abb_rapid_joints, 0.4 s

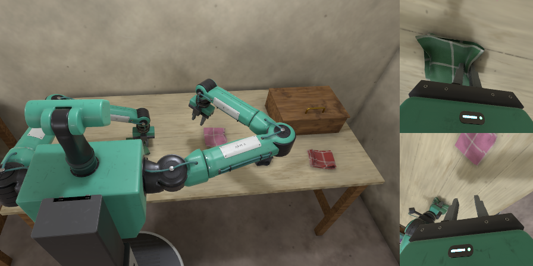R joints 112 79 -108 120 -83 81 -98, 482 -385 243, 11 13 -98, -65 -74 -17, 39. L joints 85 -2 -112 78 -91 71 -96, 542 -104 14, -1 6 -100, 4 -100 -6, 14. Torso joints 628. Base. Camera -442 -264 1169, 67 -10 -74, -11 -99 3
T_ROB_R: MoveAbsJ [112.1,78.6,-107.6,120.3,-83.0,81.4,-97.6], vmax, fine, tool0;
T_ROB_R: g_MoveTo 38.6;
T_ROB_L: MoveAbsJ [85.0,-1.7,-112.2,78.3,-91.0,70.8,-96.5], vmax, fine, tool0;
T_ROB_L: g_MoveTo 14.2;
Set_torso [628.4];
Set_base [0.0,0.0,0.0];

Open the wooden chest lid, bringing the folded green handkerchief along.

T_ROB_R: MoveAbsJ [112.1,78.5,-107.6,120.3,-83.0,81.5,-97.5], vmax, fine, tool0;
T_ROB_L: MoveAbsJ [85.0,-1.1,-112.4,78.9,-91.2,70.6,-96.4], vmax, fine, tool0;
T_ROB_L: g_MoveTo 2.5;
Set_base [0.0,0.1,0.0];
